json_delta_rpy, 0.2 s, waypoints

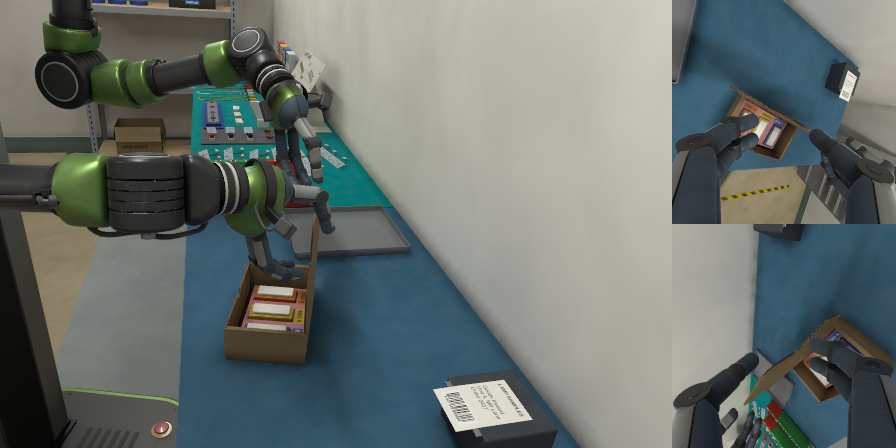R 496 -103 207, 51 43 -74, -57 -48 -67, 55, tips 0 -36 145, 12 35 146, -12 35 146. L 474 68 237, 37 -34 -86, 44 -76 49, 55, tips 0 36 145, 12 -35 147, -12 -35 147. Base. Camera 551 -701 543, -3 89 -45, 100 7 7

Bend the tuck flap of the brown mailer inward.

{"right": {"position": {"x": -0.9, "y": -0.6, "z": 0.2}, "rotation": {"roll": -0.2, "pitch": -0.1, "yaw": 0.6}, "thumb": {"thumb_x": 0.0, "thumb_y": -0.3, "thumb_z": 0.0}, "index": {"index_x": 0.0, "index_y": -0.1, "index_z": 0.0}, "middle": {"middle_x": 0.0, "middle_y": -0.1, "middle_z": 0.0}}, "left": {"position": {"x": 13.3, "y": 11.1, "z": -9.9}, "rotation": {"roll": -8.3, "pitch": -1.8, "yaw": 10.7}, "grip": 0.44, "thumb": {"thumb_x": 0.0, "thumb_y": 0.3, "thumb_z": 0.0}, "index": {"index_x": 0.0, "index_y": 0.3, "index_z": 0.0}, "middle": {"middle_x": 0.0, "middle_y": 0.4, "middle_z": 0.0}}, "base": {"forward": 0.1, "left": 0.2, "turn_left": 0.0}}
